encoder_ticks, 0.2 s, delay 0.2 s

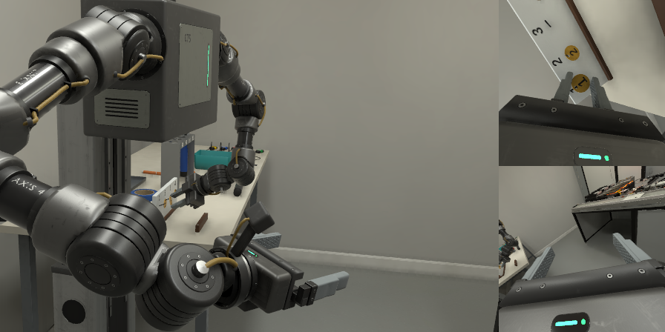R joints -21 68 7 96 -27 49 -127, 444 -436 1145, 53 84 -11, 83 -54 -14, 110. L joints 17 67 -104 100 -71 -21 -8, -119 532 896, -83 21 -52, 28 -65 -70, 34. Torso joints 931. Camera 506 -1072 1409, -22 95 -22, 97 23 5
1805,2819,2128,3144,1745,2602,608,110,2247,2805,868,3187,1244,1813,1956,34,931

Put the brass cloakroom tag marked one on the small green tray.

1803,2819,2130,3145,1745,2601,608,110,2213,2919,884,3278,1353,1740,2057,28,931
